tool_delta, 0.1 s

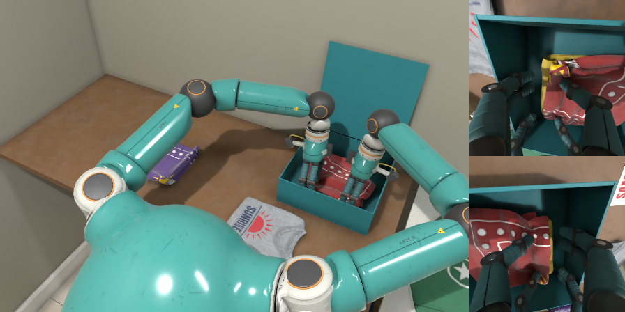R 306 838 753, -16 98 -7, -47 -14 -87, 40, tips 0 -29 145, 12 28 146, -12 28 146. L 214 839 801, 2 98 -18, 48 15 87, 40, tips 0 29 146, 12 -27 146, -12 -28 147. Base. Camera 897, 0 68 74, 100 0 0

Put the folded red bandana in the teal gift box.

R499503493500500500501t500500500i500500500m500501500 L500498493500500500501t500500500i500499501m500500500
